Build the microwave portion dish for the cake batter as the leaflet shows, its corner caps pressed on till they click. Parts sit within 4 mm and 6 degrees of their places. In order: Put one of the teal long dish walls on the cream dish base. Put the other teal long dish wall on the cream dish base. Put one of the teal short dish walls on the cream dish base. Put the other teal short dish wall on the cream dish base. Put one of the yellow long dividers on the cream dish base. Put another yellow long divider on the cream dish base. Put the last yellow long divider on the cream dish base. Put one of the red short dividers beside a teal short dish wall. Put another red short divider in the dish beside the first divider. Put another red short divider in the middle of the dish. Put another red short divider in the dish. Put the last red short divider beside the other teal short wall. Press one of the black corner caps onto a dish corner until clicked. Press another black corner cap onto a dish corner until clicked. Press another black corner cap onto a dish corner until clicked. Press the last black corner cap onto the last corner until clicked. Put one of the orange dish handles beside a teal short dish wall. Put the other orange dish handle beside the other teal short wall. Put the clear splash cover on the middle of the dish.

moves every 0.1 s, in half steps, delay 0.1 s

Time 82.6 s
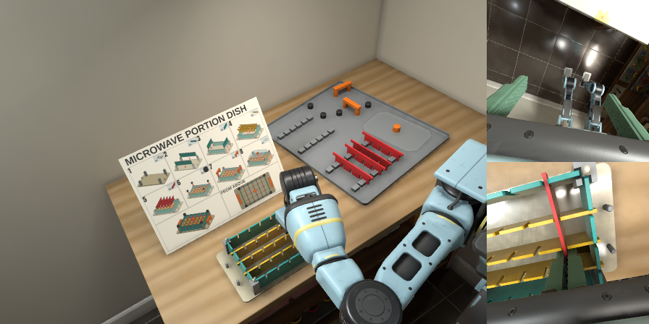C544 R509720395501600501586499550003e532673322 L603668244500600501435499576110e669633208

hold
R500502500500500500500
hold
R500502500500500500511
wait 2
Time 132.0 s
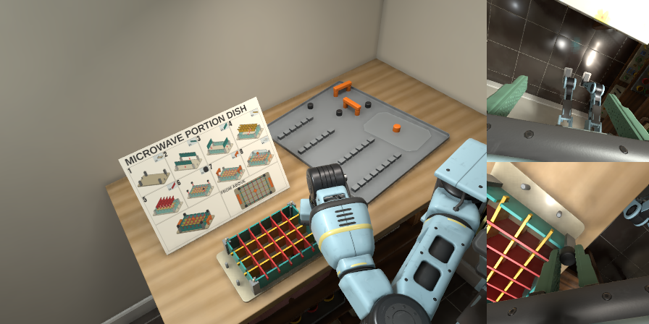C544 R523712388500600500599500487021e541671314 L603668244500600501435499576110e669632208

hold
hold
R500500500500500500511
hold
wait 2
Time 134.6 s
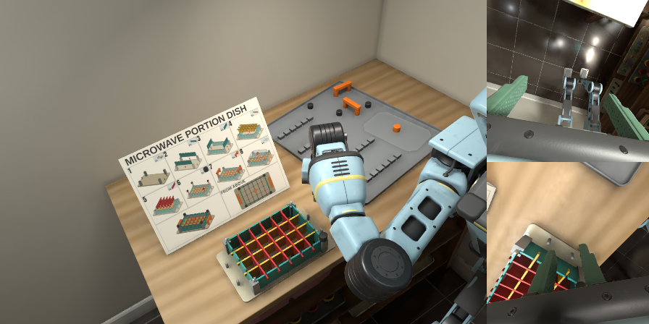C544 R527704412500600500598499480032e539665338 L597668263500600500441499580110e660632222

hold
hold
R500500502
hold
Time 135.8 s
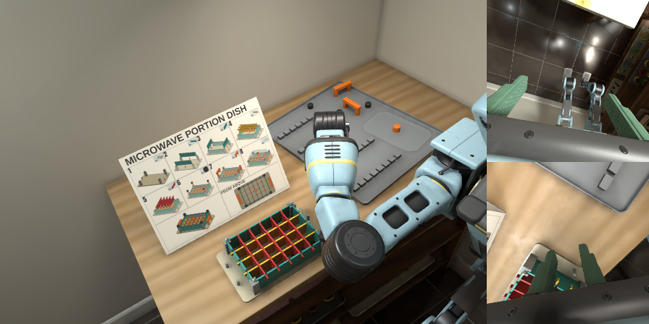C544 R531704426500600499598499481032e529663348 L597668262500600501441499580110e660632222

R533500628502498500500
R535500628502498500500
R535500630
R535502630502498500500
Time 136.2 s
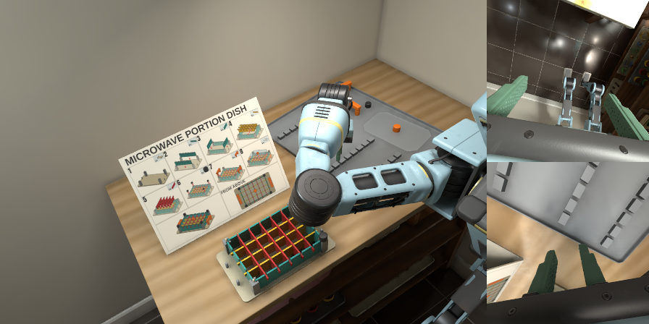C544 R538704454500600499598500482032e515657377 L597668262500600501441499580110e660632222

R535502628502496500500
R535500628
R533498628
R533500630502498500500
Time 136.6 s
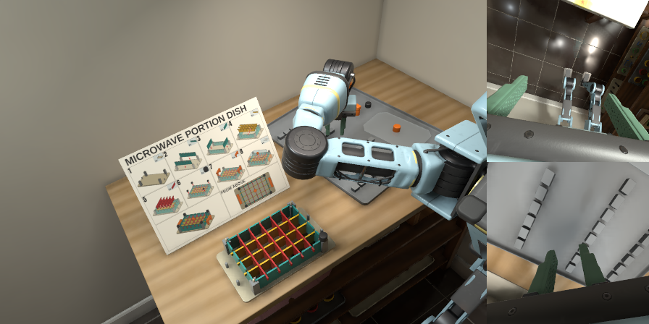C544 R546704481500600499599500484032e514654408 L597668262500600501441499580110e660632222

R533500628
R533500628502498500500
R533500628
R531504626502498502500
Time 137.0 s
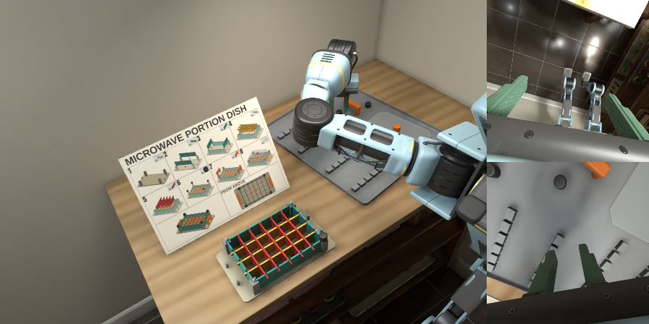C544 R553704509501600499599499485032e522655436 L597668262500600501441499580110e660632222

R524526600
R516548569502498500500
R505548536
R497536512
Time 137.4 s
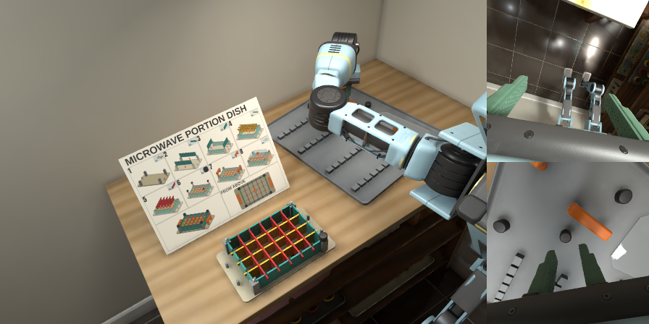C544 R559711528501600499599499487032e534660455 L597668262500600501441499580110e660632222

R496518502
hold
hold
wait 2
R498512500
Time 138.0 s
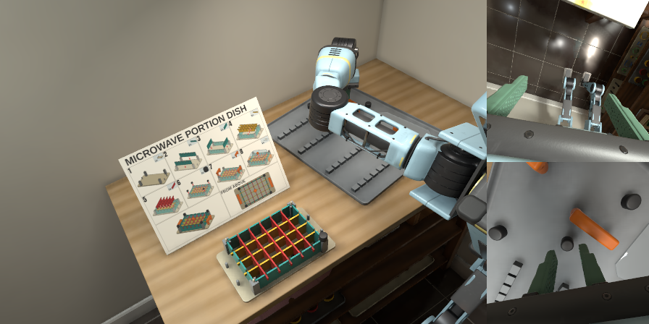C544 R559715529500600500599500487032e535660455 L597668262500600501441499580110e660632222

R498526500
R498536498
R500538500
R500532500
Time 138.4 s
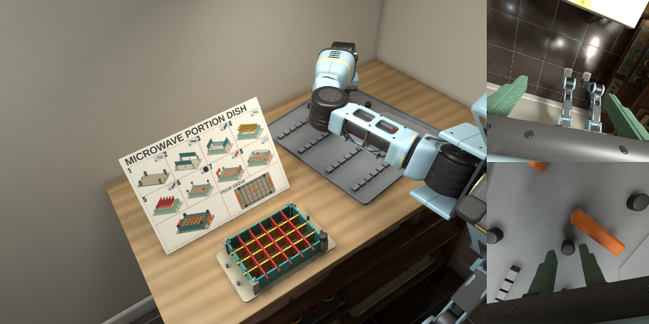C544 R558720529500600500599500487032e535661455 L597668262500600501441499580110e660632222

R500522500
R500514500
R500506500
hold
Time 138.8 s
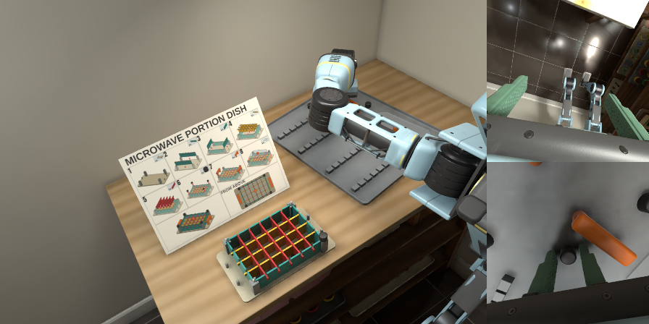C544 R558725529500600500599500487032e535661456 L597668262500600501441499580110e660632222

hold
R500500500500500500468
hold
hold
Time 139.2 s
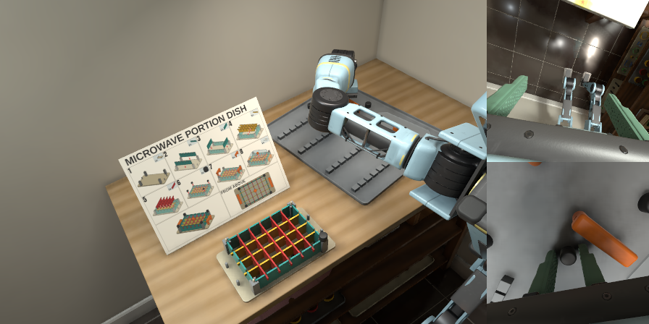C544 R558725529500600500599500487024e535661456 L597668262500600501441499580110e660632222

hold
hold
hold
R500486500
R500470498
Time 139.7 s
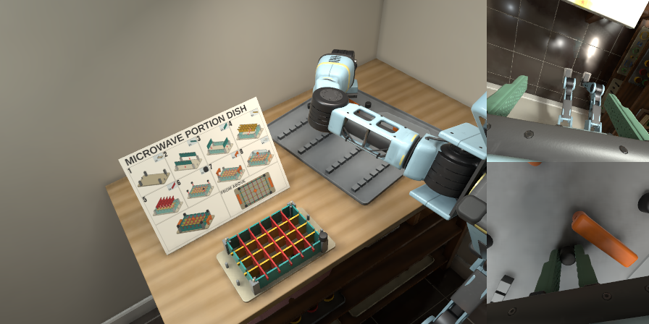C544 R558724529500600500599500487021e535661456 L597668262500600501441499580110e660632222

R495446492
R488428479e484480479
R473426446
R459438415
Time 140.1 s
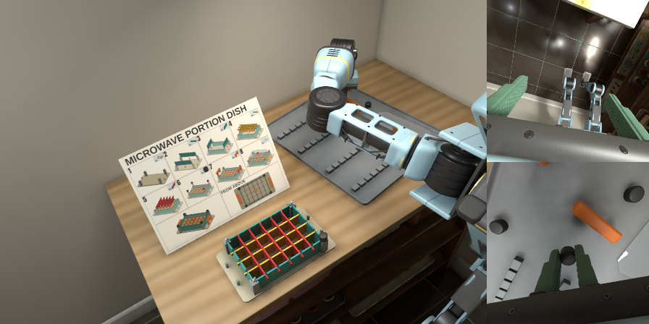C544 R555710523500600500599500487021e530657450 L597668262500600501441499580110e660632222

R449460398
R447478390
R446490386
R446496386e462484385
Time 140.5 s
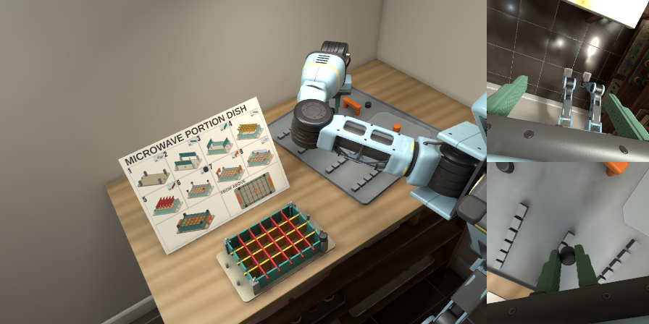C544 R545704503500600501599500487021e521654433 L597668262500600501441499580110e660632222

R446498386e470492380
R444500382e477500375
R444500384
R444502384
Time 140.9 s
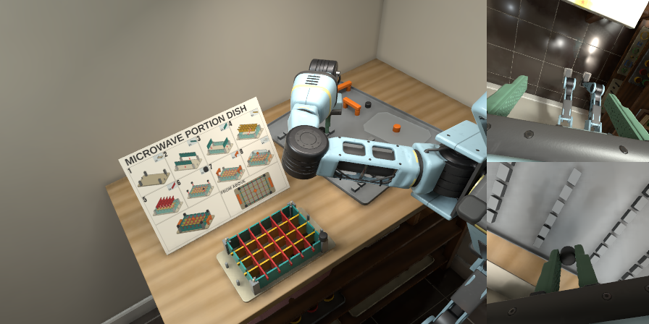C544 R534704478500600501599500487021e514652407 L597668262500600501441499580110e660632222

R446502386
R444500384
R444500384
R446500386
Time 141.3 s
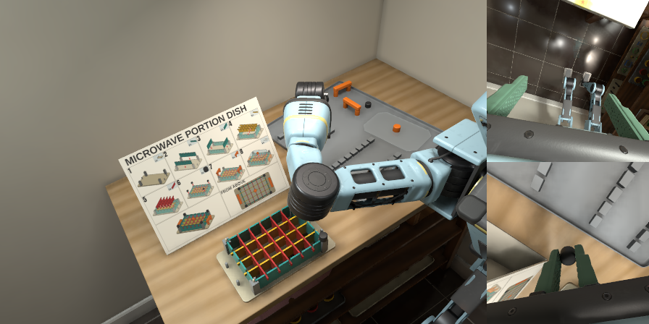C544 R522704453501600500599499487021e515655380 L597668262500600501441499580110e660632222

R446500388e543508394
R446500388
R451498398
R459500417
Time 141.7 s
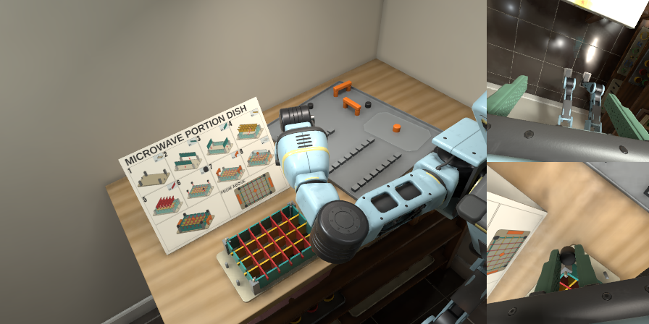C544 R511704429501600501599499487021e524658356 L597668262500600501441499580110e660632222

R471508444498500502500
R486514473
R495510490
R500504498
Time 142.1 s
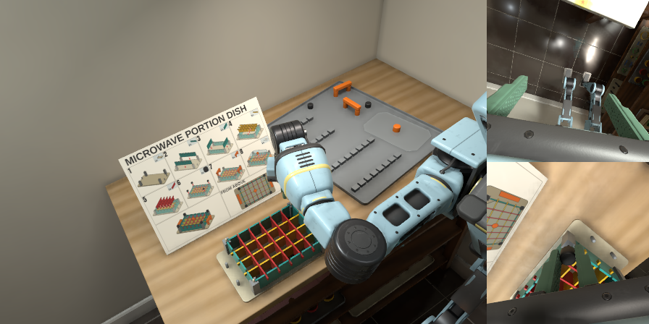C544 R505706418500600500599500486021e530661347 L597668262500600501441499580110e660632222

hold
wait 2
R500504500
R500510498
R500514498
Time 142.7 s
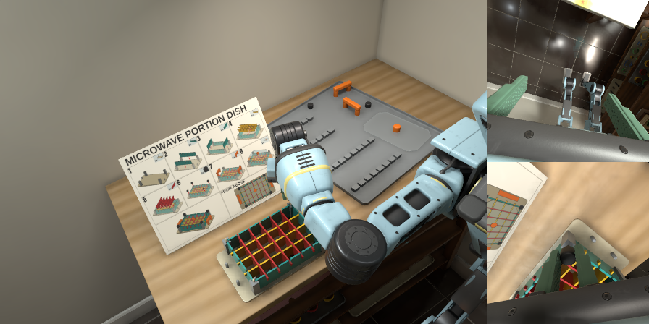C544 R505706418500600500599500487021e530661347 L597668262500600501441499580110e660632222

R500514498
R500512500
R500512500
R500512500
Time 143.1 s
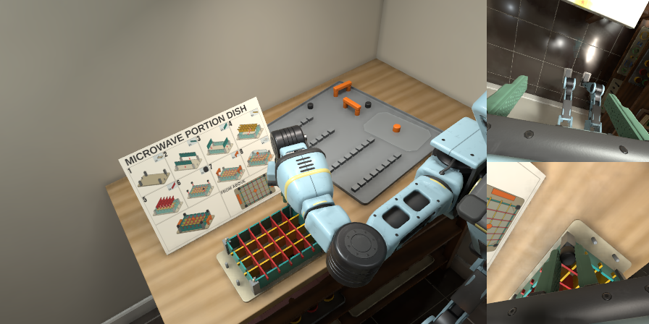C544 R506710418500600500599500487021e530664346 L597668262500600501441499580110e660632222

R500514500
R500514500
R500512500
R500512500
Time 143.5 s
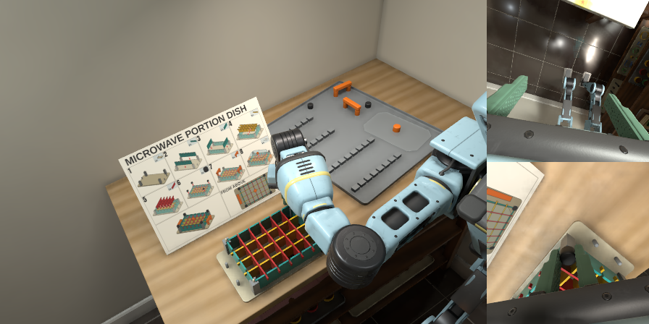C544 R506712418500600500599500487021e530665346 L597668262500600501441499580110e660632222

R500514500
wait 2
R500508500
R500504500
R500502500
hold
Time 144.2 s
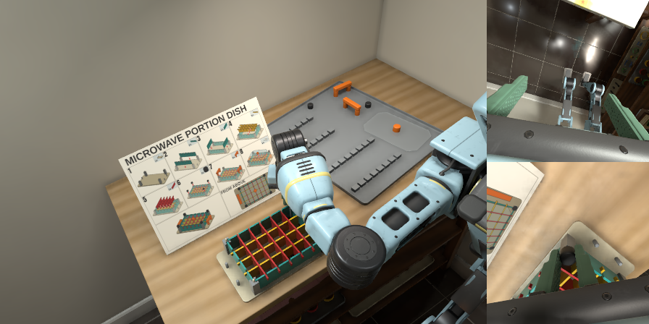C544 R506712418500600500599500486021e530665346 L597668262500600501441499580110e660632222

hold
R500502500500500498511
hold
hold
hold
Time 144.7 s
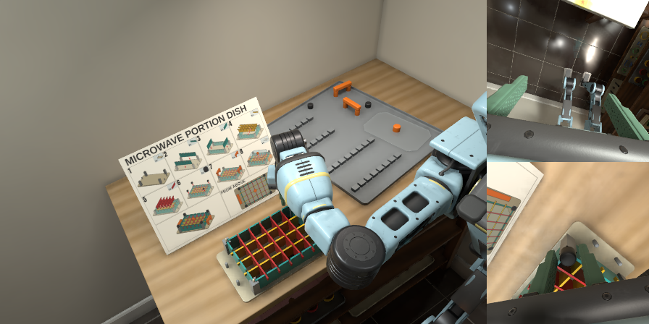C544 R506712418501600500599499486032e530665346 L597668262500600501441499580110e660632222

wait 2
R500486500
R502472504
R516462525
R534462551e477468534
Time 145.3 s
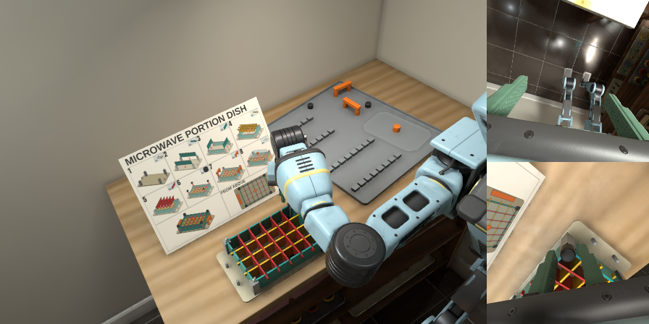C544 R507707420501600500599499487032e529662348 L597668262500600501441499580110e660632222

R553476580e464466555
R567492599
R573500606
R575502608
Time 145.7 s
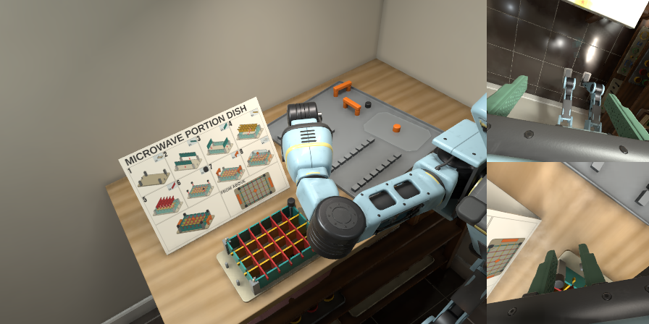C544 R518704437501600499599499487032e523657358 L597668262500600501441499580110e660633222

R573502606
R573500608
R571500606
R573500606
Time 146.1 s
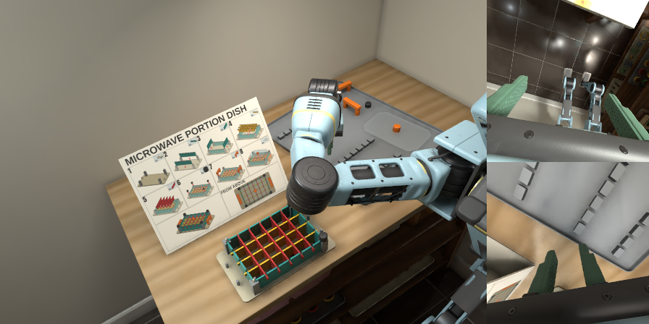C544 R534704460501600499599499487032e515653383 L597668262500600501441499580110e660633222

R575500606
R573500606
R571500606
R573502606
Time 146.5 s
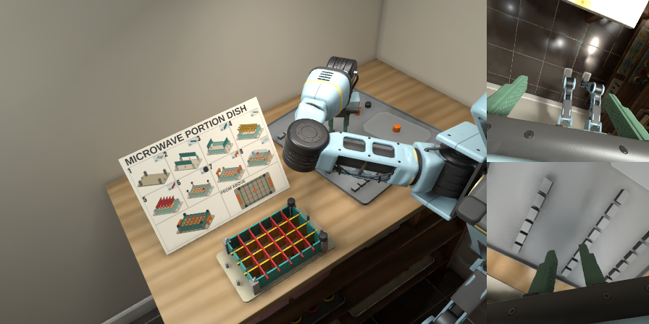C544 R550704483501600499599499487032e515651411 L597668262500600501441499580110e660633222

R573502606
R571500606
R571500606
R571502606
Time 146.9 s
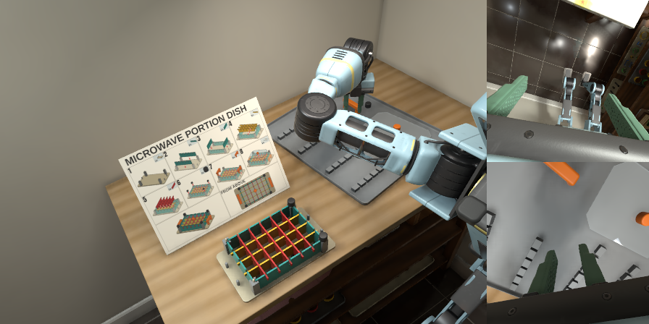C544 R566704507501600499599499487032e524653438 L597668262500600501441499580110e660633222

R569506605
R569514603
R558532587
R544546567
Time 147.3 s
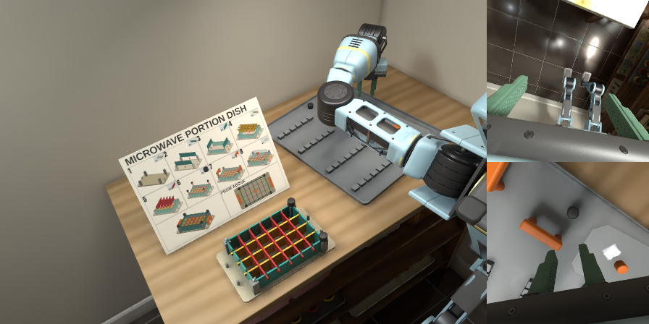C544 R583708531501600499599499487032e545664465 L597668262500600501441499580110e660633222

R521542538
R505532516
R496516504
hold
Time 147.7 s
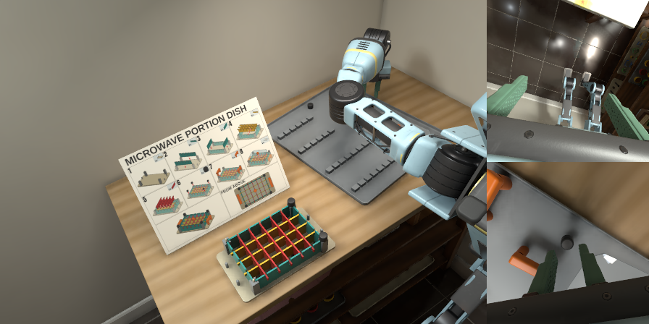C544 R586715536500600499599500487032e550667468 L597668262500600501440499580110e660633222

R498500500
hold
hold
hold
R500512500
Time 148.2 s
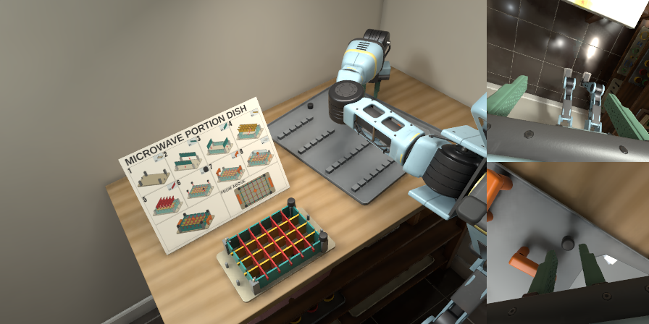C544 R586715536500600500599500486032e550667468 L597668262500600501441499580110e660633222

R500524502
R500534502
R500538500
R500532500
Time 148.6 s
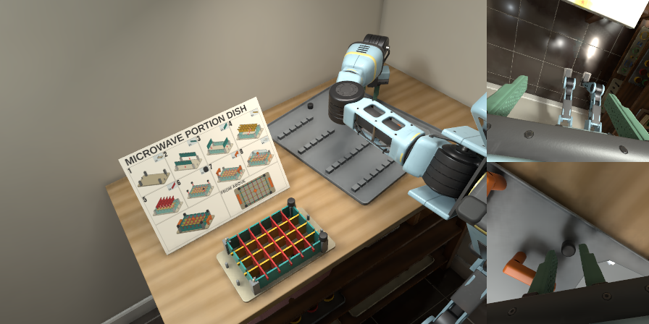C544 R586721536500600500599500486032e550667468 L597668262500600501441499580110e660633222

R500522500
R500512500
hold
R500502500
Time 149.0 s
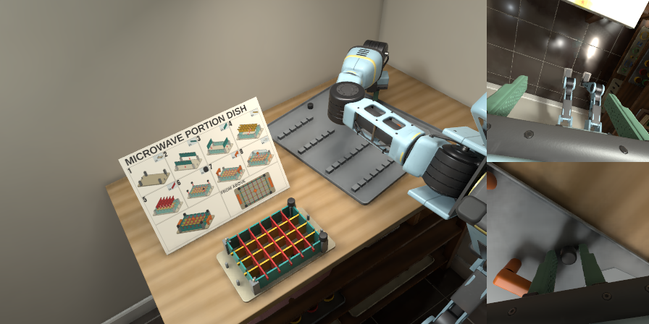C544 R586725536500600500599500486032e550667468 L597668262500600501441499580110e660633222

R500500500500500500468
hold
hold
hold
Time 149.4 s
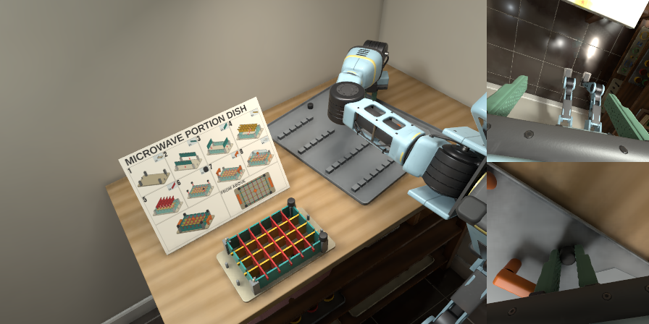C544 R586725536500600500599500486021e550667468 L597668262500600501441499580110e660633222

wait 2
R500486500
R498466498
R489440489
R478420474
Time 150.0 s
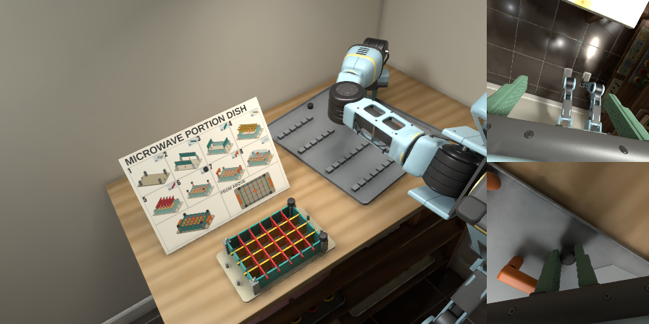C544 R586721536500600500599500486021e549667468 L597668262500600501441499580110e660633222

R455426444e444460455
R433444415e419442424
R419466400
R417482395
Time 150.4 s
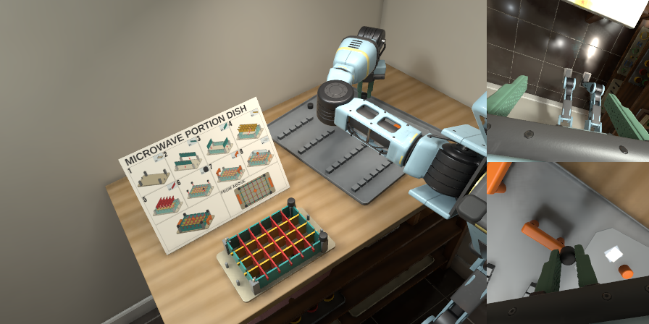C544 R576707525500600501599500486021e538659458 L597668262500600501441499580110e660632222

R417494393
R417500393
R415500393
R415500395
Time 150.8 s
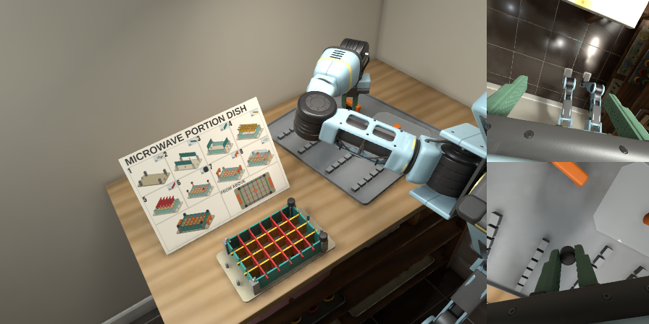C544 R559704502500600501599500487021e522651434 L597668262500600501441499580110e660632222

R415502395
R415502393e479494371
R415500393
R415498393
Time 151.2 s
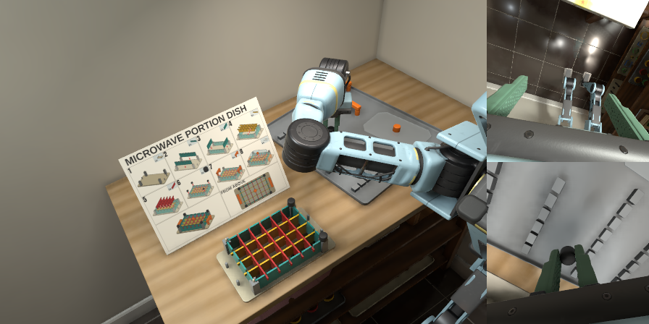C544 R540705479501600500599499487021e514649407 L597668262500600501441499580110e660632222

R417500393
R417500395
R415500395
R415500397e530512401
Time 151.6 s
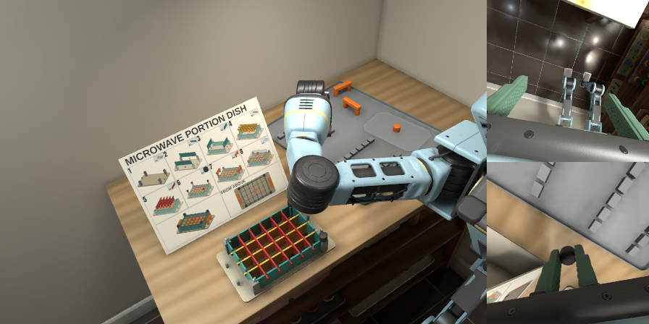C544 R520704453501600500599499486021e517654374 L597668262500600501441499580110e660632222

R413500397e534508409
R413498399
R411500399
R409500401
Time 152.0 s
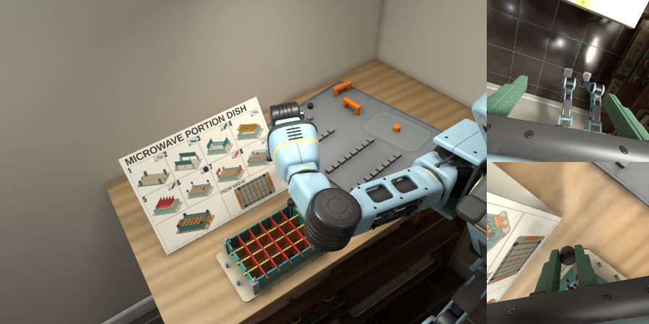C544 R504704433501600500599499486021e523656359 L597668262500600501441499580110e660632222

R408500403e525506460
R406500406e518500474
R404498410
R402500412
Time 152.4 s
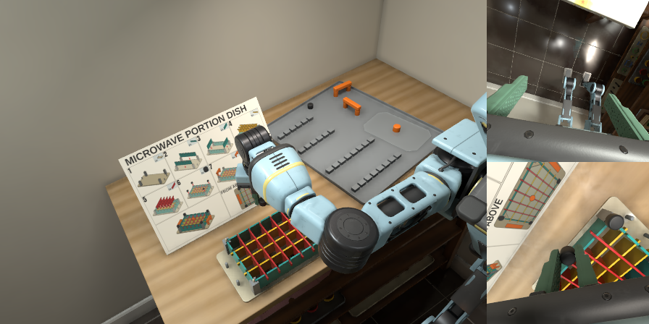C544 R484705412502600500599498486021e528658350 L597668262500600501441499580110e660632222

R409504419
R420500432
R446506456
R470512478
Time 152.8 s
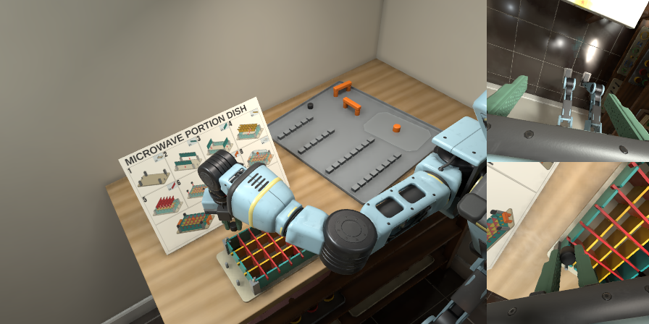C544 R464705394502600500599498487021e527659352 L597668262500600501441499580110e661632222

R488510495
hold
hold
hold
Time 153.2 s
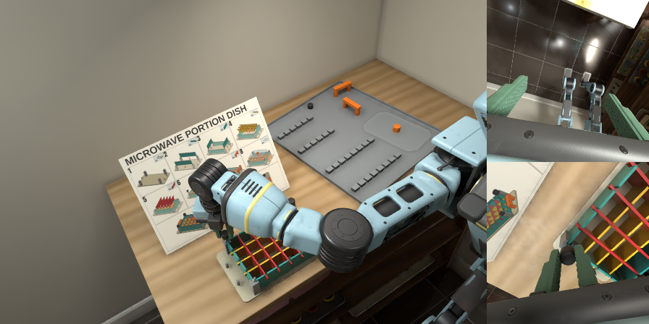C544 R461707391501600500599499486021e526660353 L597668262500600501441499580110e661632222

hold
R498504500
R498510498
R500512498
R500510500
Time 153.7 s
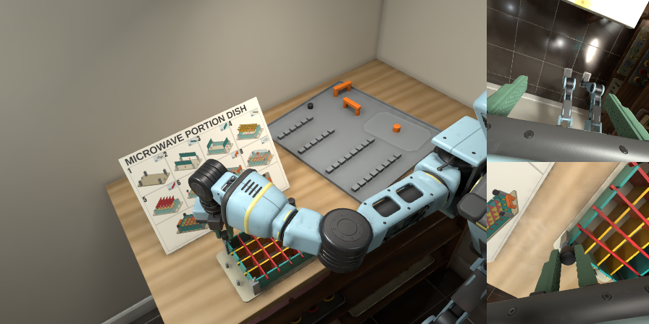C544 R460708391501600500599499486021e526661353 L597668262500600501441499580110e661632222

R500510500
R500512500
R500512500
R500512500
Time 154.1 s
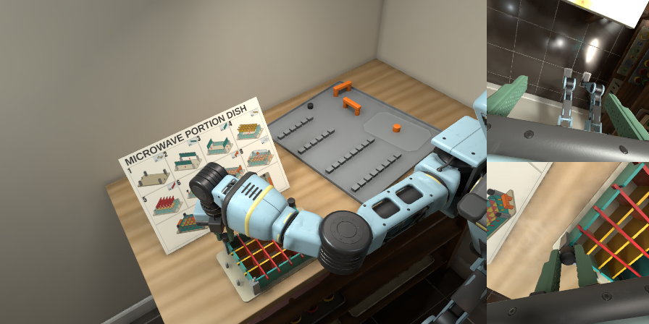C544 R460710391501600500599499486021e526662353 L597668262500600501441499580110e661632222

R500512500
R500512500
R500514500
R500516500
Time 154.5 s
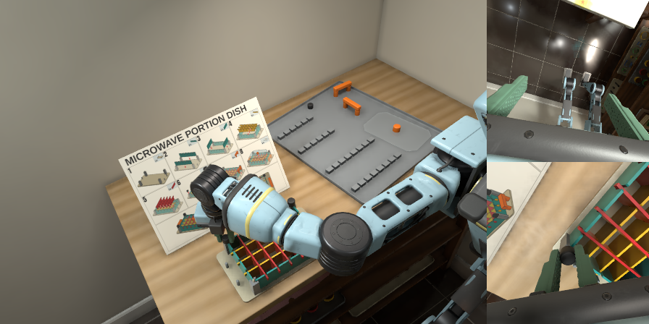C544 R460712391500600500599500486021e526663352 L597668262500600501441499580110e661632222

hold
hold
R502508500
R502504500
R502502500
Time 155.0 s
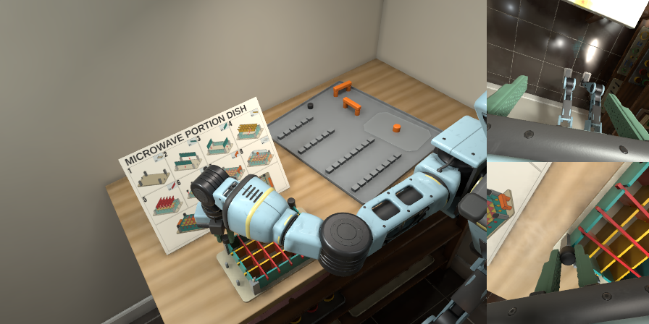C544 R460712391500600500599500487021e526664352 L597668262500600501441499580110e661632222

hold
hold
R502502500500500500511
hold
hold
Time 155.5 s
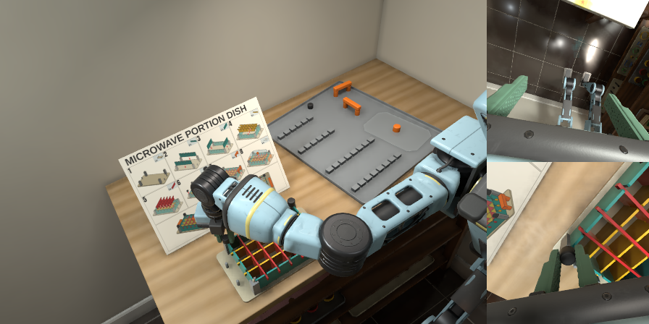C544 R460712391500600500599500487032e526664352 L597668262500600501441499580110e661632222

hold
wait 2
R500486500
R504470504
R524460522500498500500
